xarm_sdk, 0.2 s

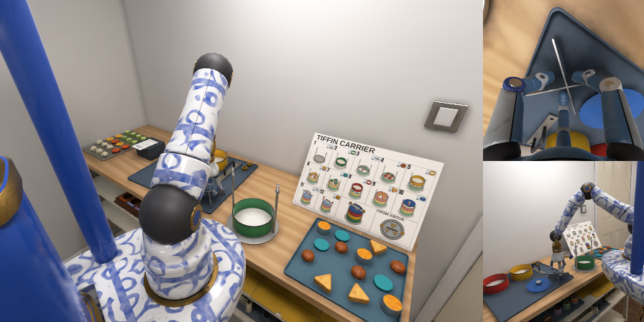R 350 362 39, 0 -1 -100, -37 93 -1, 31, tips 0 -24 147, 20 12 146, -20 12 146. Base. Camera -55 -352 648, 54 68 -50, 78 -63 0
arm.set_servo_cartesian([349.8, 362.2, 39.5, -179.7, -0.2, -158.4])
arm.set_gripper_position(188)
arm.move_thumb(0.0, -24.0, 146.6)
arm.move_index(20.3, 12.0, 146.3)
arm.move_middle(-20.5, 11.8, 146.1)
base.move(0.0, 0.0, 0.0)

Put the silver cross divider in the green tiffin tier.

arm.set_servo_cartesian([349.8, 362.1, 39.5, -179.7, -0.2, -158.4])
arm.set_gripper_position(156)
arm.move_thumb(0.0, -24.2, 146.4)
arm.move_index(16.3, 9.0, 147.3)
arm.move_middle(-16.5, 9.8, 147.1)
